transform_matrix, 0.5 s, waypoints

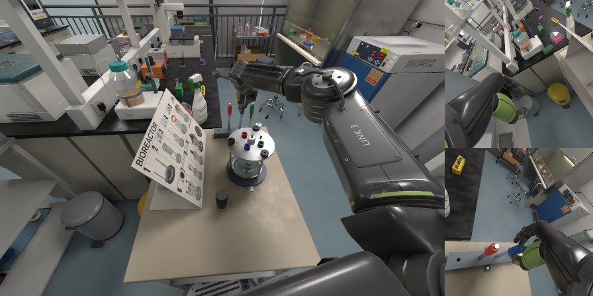R 712 -279 175, 2 -2 -100, 75 -66 2, 24, tips 15 27 124, 24 67 125, 6 66 125, -10 40 66, -21 39 60. L 424 387 425, 0 1 -100, -100 0 0, 32, tips 15 -23 124, 21 -71 125, 4 -70 125, -12 -71 121, -27 -72 109. Base. Head -15 46. Camera 102 -19 582, 67 -18 -72, -26 -97 0
right matrix: 0.657 0.754 0.018 0.712 0.754 -0.657 -0.016 -0.279 0.000 0.024 -1.000 0.175; gripper: 0.024; thumb: 0.015 0.027 0.124; index: 0.024 0.067 0.125; middle: 0.006 0.066 0.125; ring: -0.010 0.040 0.066; little: -0.021 0.039 0.060
left matrix: -0.003 -1.000 0.000 0.424 -1.000 0.003 0.011 0.387 -0.011 0.000 -1.000 0.425; gripper: 0.032; thumb: 0.015 -0.023 0.124; index: 0.021 -0.071 0.125; middle: 0.004 -0.070 0.125; ring: -0.012 -0.071 0.121; little: -0.027 -0.072 0.109
base: 0.000 0.000 0.000
head: -0.260 0.803

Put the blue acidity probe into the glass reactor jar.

right matrix: 0.657 0.753 0.019 0.710 0.754 -0.657 -0.016 -0.280 0.000 0.025 -1.000 0.175; gripper: 0.000; thumb: 0.016 0.039 0.122; index: 0.023 0.060 0.124; middle: 0.006 0.056 0.124; ring: -0.010 0.040 0.065; little: -0.021 0.039 0.059
left thumb: 0.016 -0.024 0.124; little: -0.027 -0.073 0.109
head: -0.257 0.803
